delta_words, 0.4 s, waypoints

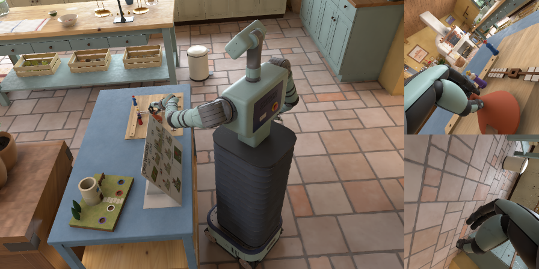R 470 1478 1691, 78 61 12, -41 36 84, 30, tips 13 18 105, 17 61 105, 4 60 106. L -378 1215 1514, -30 95 13, 87 32 -37, 8, tips 13 -27 104, 17 -47 105, 3 -48 105. Base. Camera 2134, -4 68 73, 100 6 0

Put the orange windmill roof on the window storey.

R right 0t500500500i500499500 L left 17 up 69 near 6 ccw 3 tipright 1 close 8t500492498i500505498m500503499 B500500500
